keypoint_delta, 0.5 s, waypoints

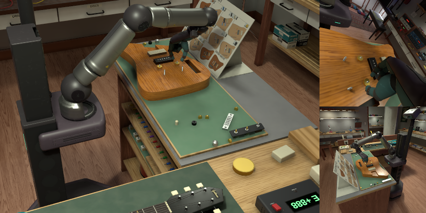R 99 881 1603, -1 100 1, -94 -1 35, 14, tips 15 26 124, 16 68 126, 6 43 74, -10 40 66, -21 39 59. Base. Camera 1831, 1 58 81, 100 -2 0

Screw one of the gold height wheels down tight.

R500522502504500497495500500t500500501i500500500m500500500r500500500l501500500 B500500500
